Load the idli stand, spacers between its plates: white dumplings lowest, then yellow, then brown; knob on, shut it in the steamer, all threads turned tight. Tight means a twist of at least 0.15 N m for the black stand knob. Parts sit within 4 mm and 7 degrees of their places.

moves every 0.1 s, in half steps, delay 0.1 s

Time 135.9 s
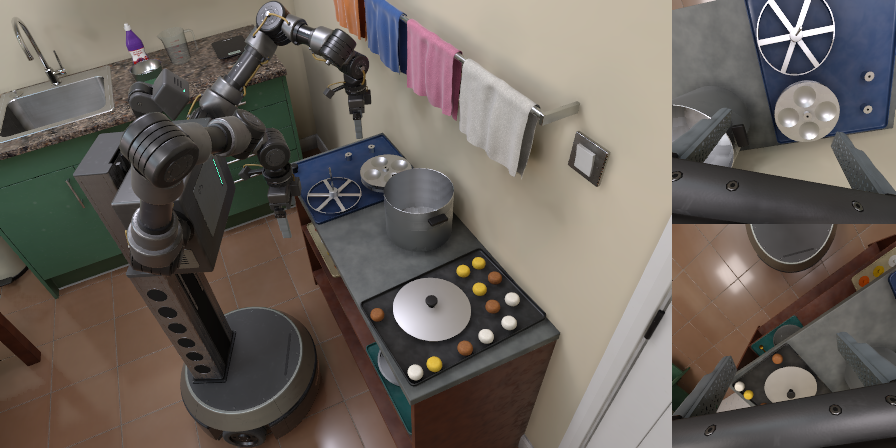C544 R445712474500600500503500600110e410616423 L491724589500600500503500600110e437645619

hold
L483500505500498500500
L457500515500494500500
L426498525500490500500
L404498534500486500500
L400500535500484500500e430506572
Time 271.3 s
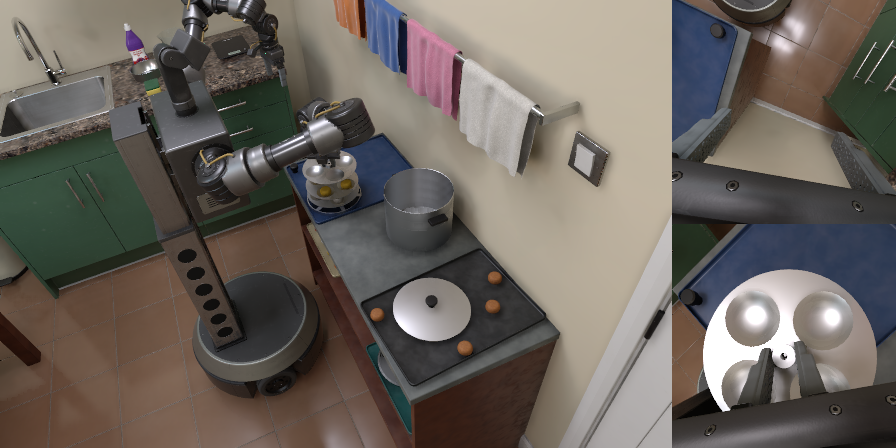C544 R462760591507591542599500484024e488672516 L415724685500600500446500584110e357649705

hold
hold
R502500499
R500502500
R499506498
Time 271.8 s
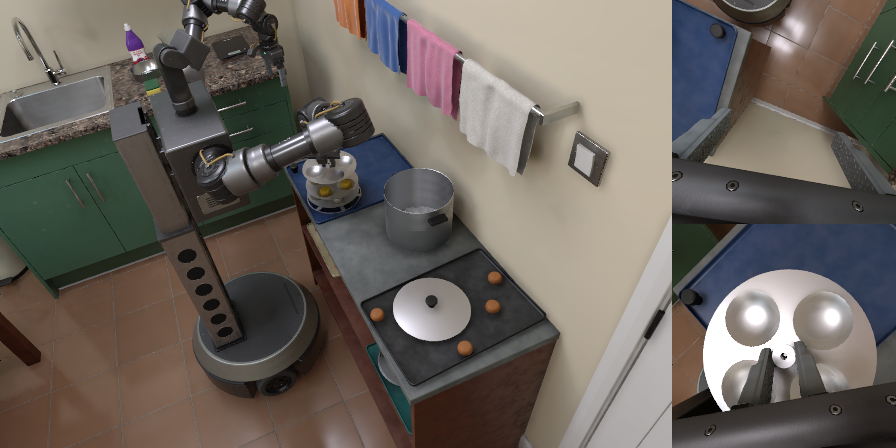C544 R462760591507591542599500484024e488672516 L415724685500600500446500584110e357649705

R499510498
R500510500
R500508500
R500504500
hold
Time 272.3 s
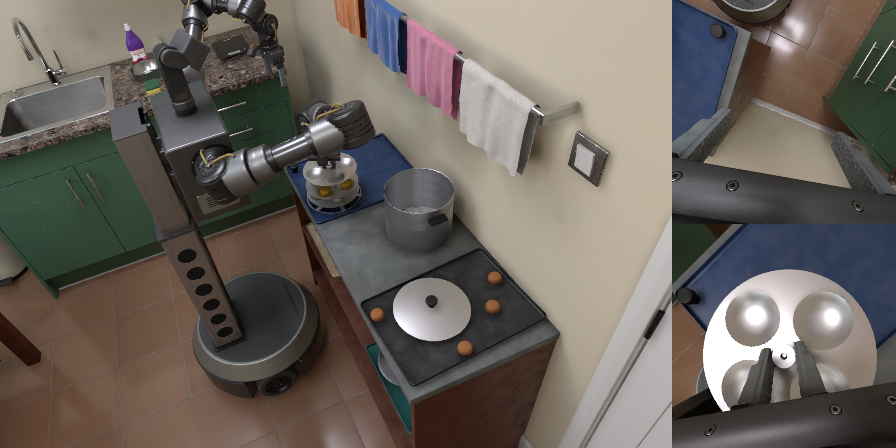C544 R462763591507591542599500484024e489674516 L415724685500600500446500584110e357649705

hold
R499520498
R499536498
R500528500
R500510500
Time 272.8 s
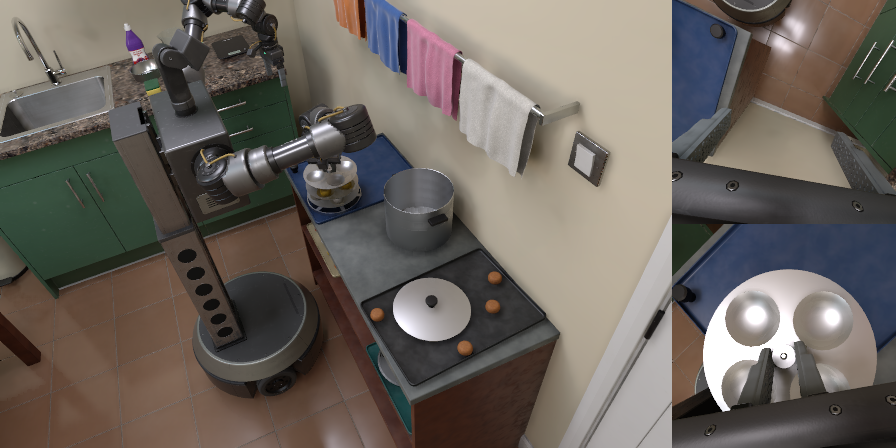C544 R462767591507591542599500484024e489678517 L415724685500600500446500584110e357649705

hold
hold
hold
R500500500500500500522
hold
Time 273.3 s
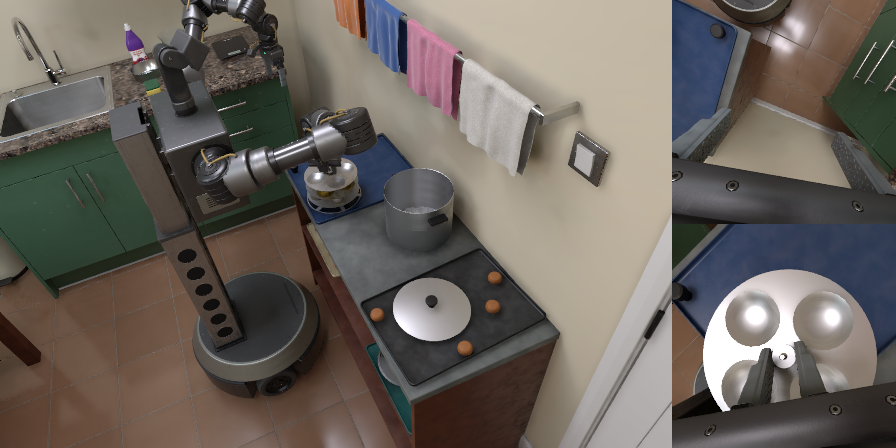C544 R462768591507591542599500484023e490679517 L415724685500600500446500584110e357649705

hold
hold
hold
hold
R500496500
R501476498
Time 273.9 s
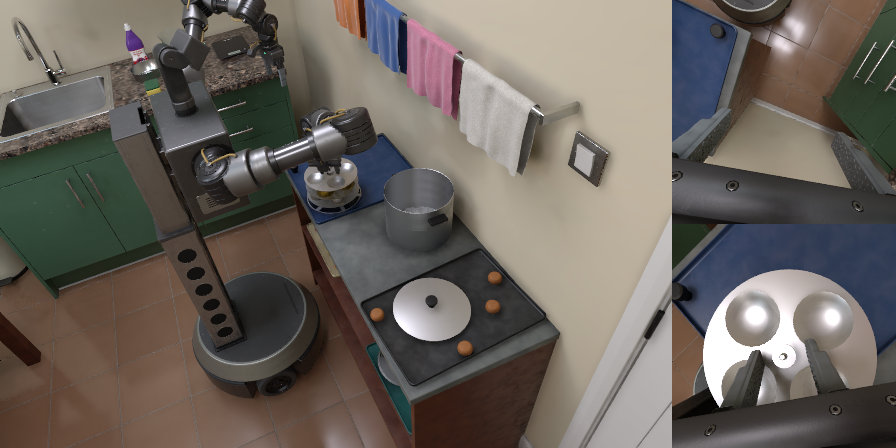C544 R462768591507591542599500484045e490679517 L415724685500600500446500584110e357649705

R506454492500502500500
R523450472500508500500e491454457
R544458447500516500500e492462427
R565462424500524500500e492470398
R576464408500528500500
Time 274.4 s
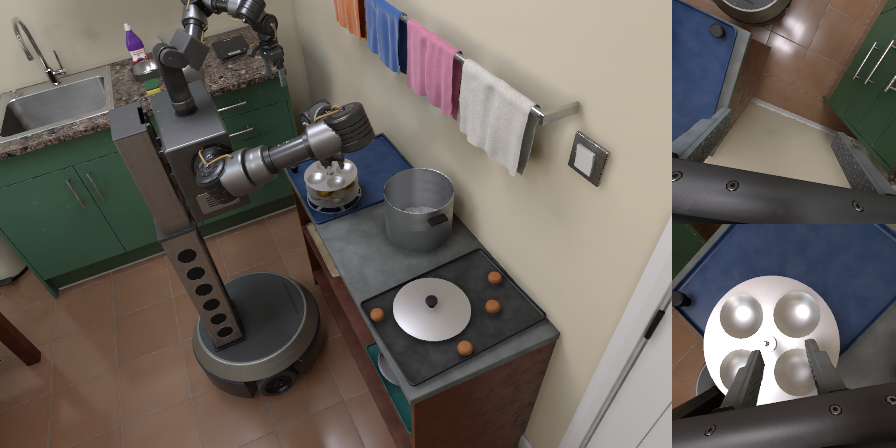C544 R468758584510591541597500476045e488671508 L415724685500600499446500584110e357649705

R581466402500530500500
R581466402500530500500
R581466402498530501500e467494391
R581468402498530501500e463496398
R582474404500530500500e462504409
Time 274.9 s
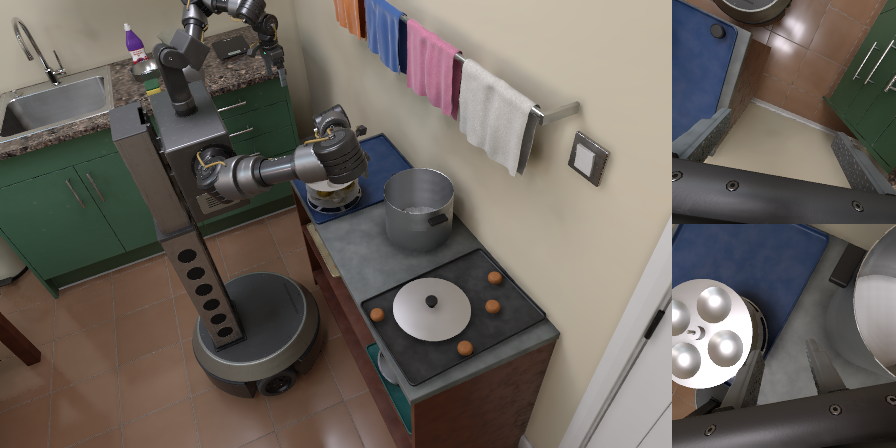C544 R490749558520591537587501451045e482668477 L415724685500600500446500584110e357649705

R583480402499530498500
R584486399499530498500
R582492400498530501500
R584498399498532501500
R585500401499530498500e475518458
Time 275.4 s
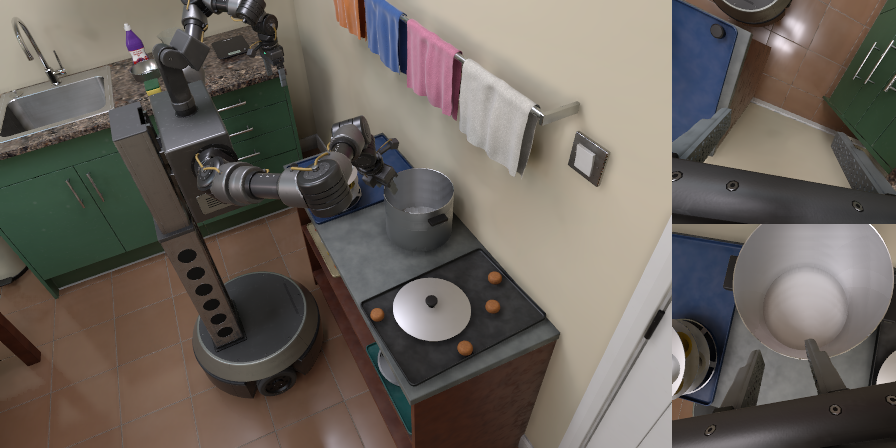C544 R511744532529591530571501429045e473673455 L415724685500600500446500584110e357649705

R585502401499530498500e479514467
R585506401499532498500e487516477
R585518401498532499500e493520483
R583530402498530499500e496522489
R580542407499528498500e503524495
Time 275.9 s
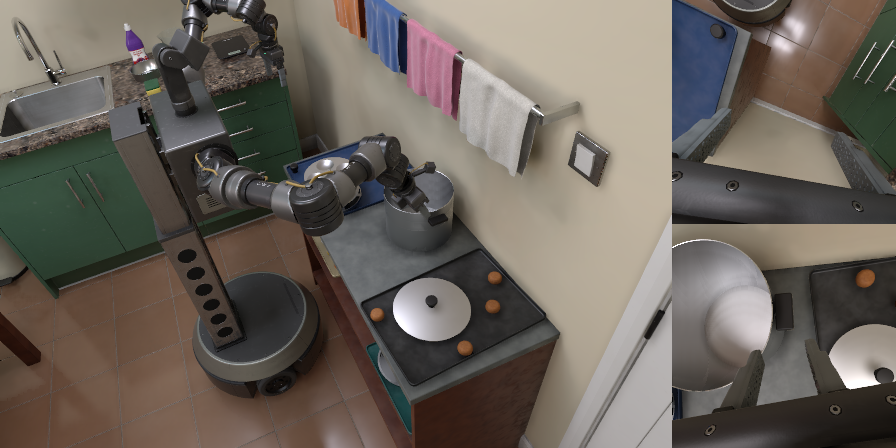C544 R533747505537591521548500412045e468678446 L415724685500600500446500584110e357649705

R577552410499528498500e509522503
R578558412499528498500e516526510
R576562414499528498500
R576564414499528498500
R576562414498528499500
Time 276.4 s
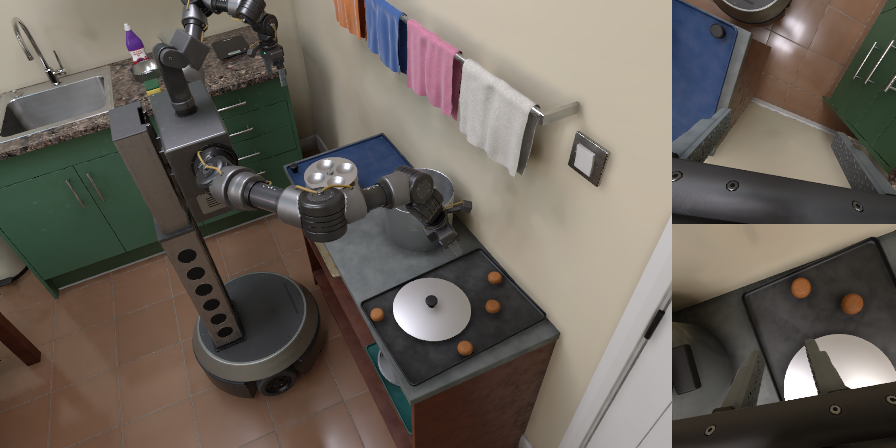C544 R553762481540591511525501403045e470684447 L415724685500600500446500584110e357649705

R576560414498526499500
R575560418499526498500
R566556428499524498500
R555550439499520498500
R536542462499512498500
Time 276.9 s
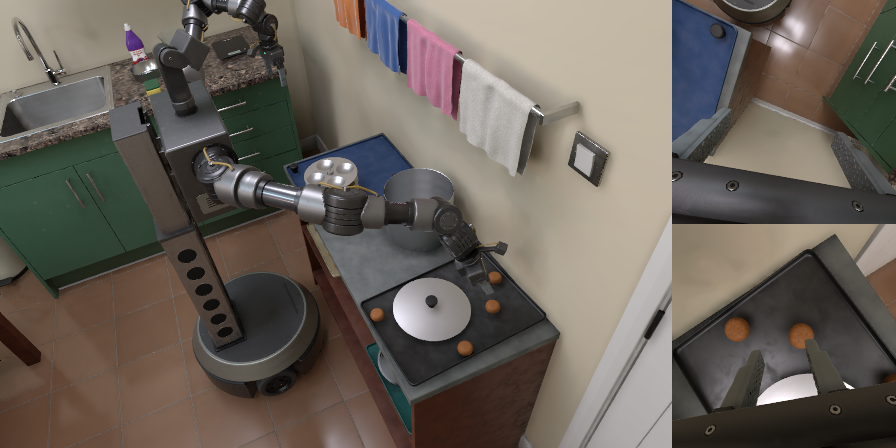C544 R572777459542591501502501400045e481695460 L415724685500600500446500584110e357649705

R521536485498506499500
R510522497
hold
hold
hold
R501526502
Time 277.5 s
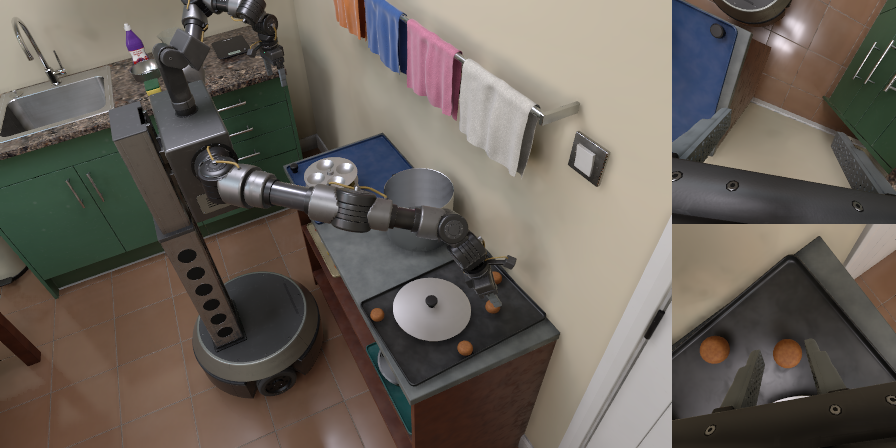C544 R575783455542591499497500400045e486705470 L415724685500600500446500584110e357649705

R501552502
R501558502
R502546499
R500526500
hold
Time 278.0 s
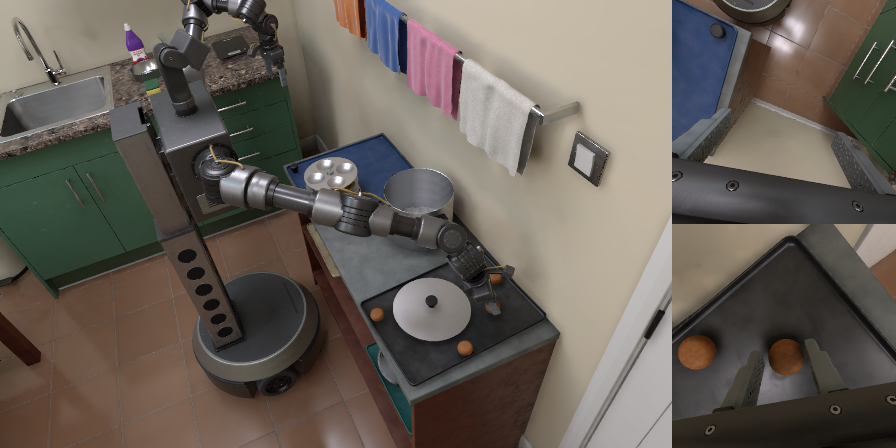C544 R576794455542591499498500400045e486715476 L415724685500600500446500584110e357649705

hold
hold
R500500500502500499488
hold
R500500500500500500500
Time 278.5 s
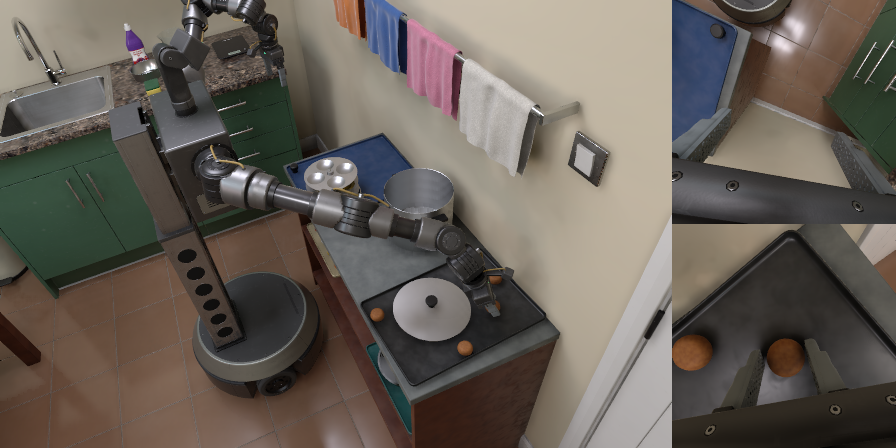C544 R576794456542591499498500400039e486714475 L415724685500600500446500584110e357649705

hold
R498496501
R496474501
R493452504
R475444520500498500500e479440431
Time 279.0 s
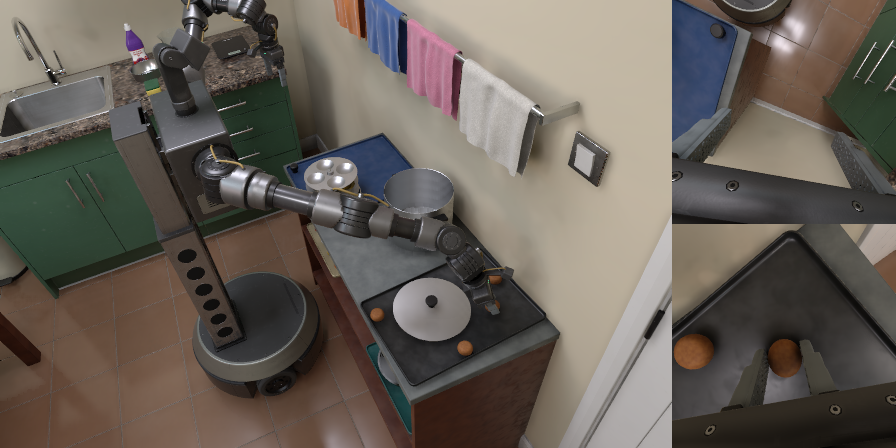C544 R575793456542591499497500400035e486712473 L415724685500600500446500584110e357649705

R457446536501496502500e464446417
R442440551500492500500e453446408
R428438564500492500500
R420434573500492500500
R417434578501492502500
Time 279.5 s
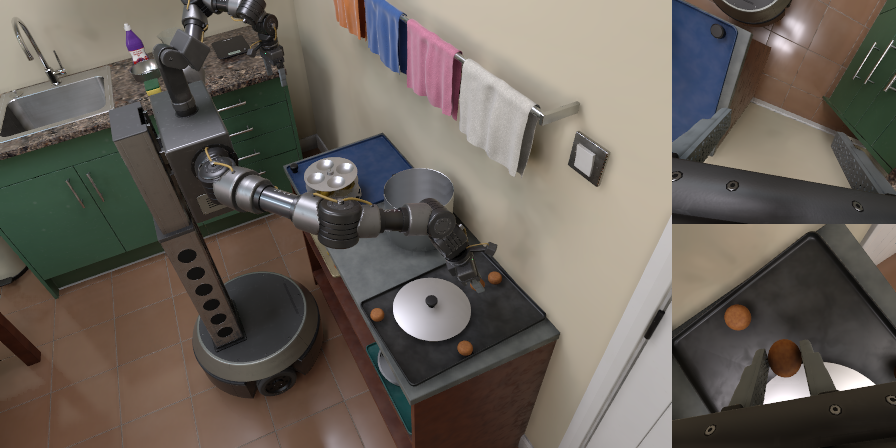C544 R561776468543590501502499400035e474696449 L415724685500600500446500584110e357649705

R418434579501490502500
R416434580502490501500
R416434582501490502500e483464486
R419434583501492502500e494460500
R419436585501492502500e501458510
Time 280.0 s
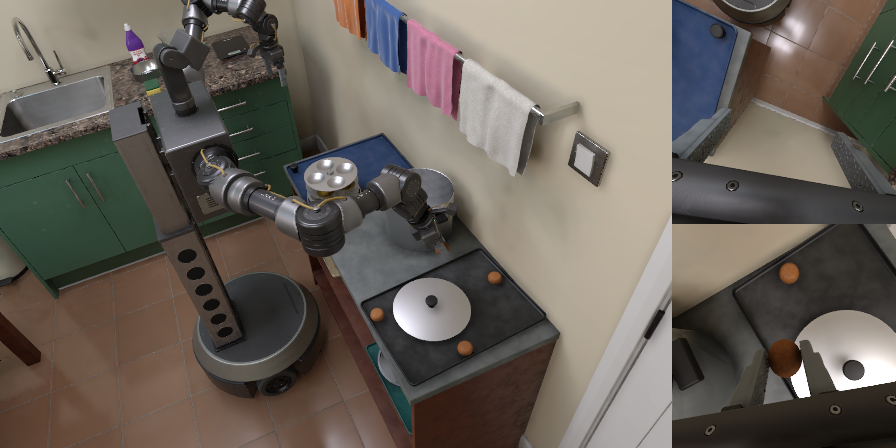C544 R542760486543590504510500401035e468690443 L415724685500600500446500584110e357649705

R418440588501490504500e507446523
R417452592501490504500e511430534
R415468597501490502500e516432545
R413482600501490502500e520432559
R414494602499490504500e528438573
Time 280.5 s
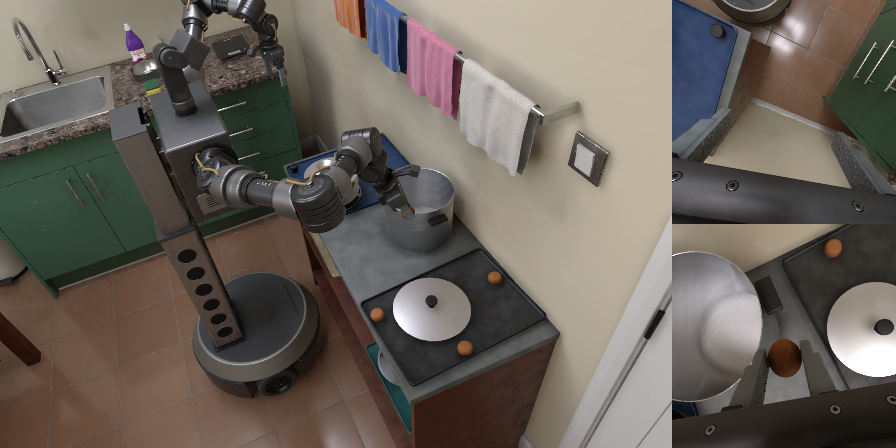C544 R518745512543590508520500402035e470672452 L415724685500600500446500584110e357649705

R415500605499490504500e535444588
R418504607501490502500e537452600
R419506606501490502500e533454615
R420508608501490502500e530456631
R421512610501490502500e521456644
